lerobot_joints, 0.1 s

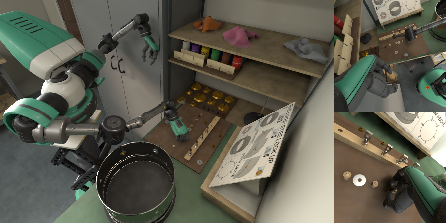R joints 79 -12 -95 49 45 -90 105, 563 79 9, 0 -1 -100, 76 -65 1, 9, tips 18 30 106, 18 64 107, 6 43 74, -9 40 66, -21 39 59. L joints 79 96 -41 114 115 -97 20, 318 354 327, -29 -19 -94, -94 22 25, 17, tips 15 -24 124, 15 -70 126, 6 -43 74, -10 -40 66, -21 -39 59. Torso joints 345. Base. Camera 598 -590 833, -13 72 -68, 98 17 0
{"right_j1.pos": 79.3, "right_j2.pos": -11.8, "right_j3.pos": -94.7, "right_j4.pos": 48.5, "right_j5.pos": 45.4, "right_j6.pos": -89.5, "right_j7.pos": 105.3, "right_grip.pos": 10, "right_thumb_x.pos": 17.6, "right_thumb_y.pos": 29.6, "right_thumb_z.pos": 106.4, "right_index_x.pos": 17.6, "right_index_y.pos": 64.2, "right_index_z.pos": 107.5, "right_middle_x.pos": 6.4, "right_middle_y.pos": 43.4, "right_middle_z.pos": 74.2, "right_ring_x.pos": -9.5, "right_ring_y.pos": 40.3, "right_ring_z.pos": 66.1, "right_little_x.pos": -20.8, "right_little_y.pos": 39.0, "right_little_z.pos": 59.2, "left_j1.pos": 78.8, "left_j2.pos": 95.7, "left_j3.pos": -40.7, "left_j4.pos": 113.9, "left_j5.pos": 114.8, "left_j6.pos": -96.7, "left_j7.pos": 19.6, "left_grip.pos": 18, "left_thumb_x.pos": 15.3, "left_thumb_y.pos": -24.4, "left_thumb_z.pos": 124.1, "left_index_x.pos": 15.2, "left_index_y.pos": -69.5, "left_index_z.pos": 125.6, "left_middle_x.pos": 6.1, "left_middle_y.pos": -43.1, "left_middle_z.pos": 74.2, "left_ring_x.pos": -10.1, "left_ring_y.pos": -40.0, "left_ring_z.pos": 65.8, "left_little_x.pos": -21.4, "left_little_y.pos": -39.0, "left_little_z.pos": 59.3, "t1.pos": 344.5, "forward.pos": 0.0, "left.pos": 0.0, "turn_left.pos": 0.0}

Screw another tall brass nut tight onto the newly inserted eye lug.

{"right_j1.pos": 79.2, "right_j2.pos": -11.9, "right_j3.pos": -94.7, "right_j4.pos": 48.3, "right_j5.pos": 45.4, "right_j6.pos": -89.5, "right_j7.pos": 105.3, "right_grip.pos": 6, "right_thumb_x.pos": 17.5, "right_thumb_y.pos": 31.0, "right_thumb_z.pos": 106.3, "right_index_x.pos": 18.6, "right_index_y.pos": 59.2, "right_index_z.pos": 107.5, "right_middle_x.pos": 6.3, "right_middle_y.pos": 43.5, "right_middle_z.pos": 74.4, "right_ring_x.pos": -9.6, "right_ring_y.pos": 40.8, "right_ring_z.pos": 65.7, "right_little_x.pos": -20.6, "right_little_y.pos": 39.0, "right_little_z.pos": 59.1, "left_j1.pos": 78.8, "left_j2.pos": 95.7, "left_j3.pos": -40.7, "left_j4.pos": 113.9, "left_j5.pos": 114.8, "left_j6.pos": -96.7, "left_j7.pos": 19.6, "left_grip.pos": 18, "left_thumb_x.pos": 15.4, "left_thumb_y.pos": -25.2, "left_thumb_z.pos": 124.0, "left_index_x.pos": 14.6, "left_index_y.pos": -69.8, "left_index_z.pos": 125.0, "left_middle_x.pos": 5.7, "left_middle_y.pos": -43.4, "left_middle_z.pos": 73.8, "left_ring_x.pos": -10.1, "left_ring_y.pos": -40.6, "left_ring_z.pos": 65.7, "left_little_x.pos": -20.6, "left_little_y.pos": -39.4, "left_little_z.pos": 58.9, "t1.pos": 344.5, "forward.pos": -0.1, "left.pos": 0.0, "turn_left.pos": 0.0}
